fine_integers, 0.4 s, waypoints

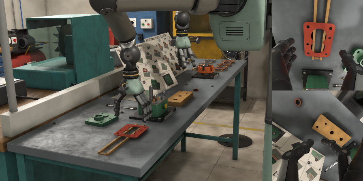R 406 -381 171, 0 0 -100, -64 77 1, 17, tips 0 -19 145, 23 102 129, 0 16 147, -23 102 130. L 417 192 76, 1 1 -100, 100 0 1, 110, tips 0 65 145, 23 -63 147, 0 -63 147, -23 -63 147. Base. Camera -183 1358 511, 43 -87 -25, -90 -44 -4
40625,-38096,17123,10643,-29539,-80,1746,0,-1866,14510,2303,10227,12931,0,1650,14679,-2303,10229,12951,41701,19152,7641,22148,22221,232,10960,0,6477,14487,2303,-6302,14673,0,-6253,14697,-2303,-6283,14656,0,0,0

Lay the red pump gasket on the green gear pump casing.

40605,-38119,17118,10648,-29543,-85,1802,0,-1925,14505,2303,10236,12921,0,1732,14677,-2303,10157,12968,41834,19111,1738,22028,22300,119,10970,0,6491,14478,2303,-6342,14664,0,-6321,14682,-2303,-6338,14703,5,13,4
